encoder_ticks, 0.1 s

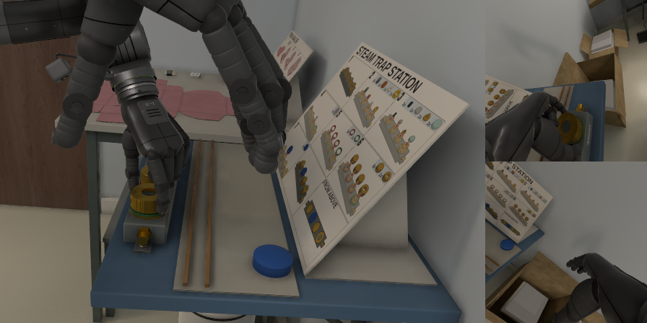R joints 107 60 -55 99 -100 104 -147, 473 -340 281, 0 0 -100, 100 0 0, 96, tips 15 -12 123, 21 106 124, 4 106 125, -13 107 122, -28 104 102. L joints 104 29 -93 111 79 -56 32, 443 -24 61, 0 0 -100, -57 82 0, 41, tips 15 -9 124, 15 -85 125, 6 -44 72, -10 -41 63, -22 -40 56. Torso joints 242. Base. Camera 478 -603 386, 15 90 -41, 99 -12 11
3265,2733,1423,3171,906,3237,380,96,15,-12,123,21,106,124,4,106,125,-13,107,122,-28,104,102,3231,2382,987,3306,2950,1413,2408,41,15,-9,124,15,-85,125,6,-44,72,-10,-41,63,-22,-40,56,242,0,0,2048

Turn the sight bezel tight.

3265,2732,1423,3170,906,3237,380,96,15,-12,123,21,106,124,4,106,125,-13,107,122,-28,104,102,3263,2334,965,3352,2805,1279,2796,41,15,-8,124,15,-85,125,6,-44,74,-10,-41,65,-22,-40,58,242,0,0,2048
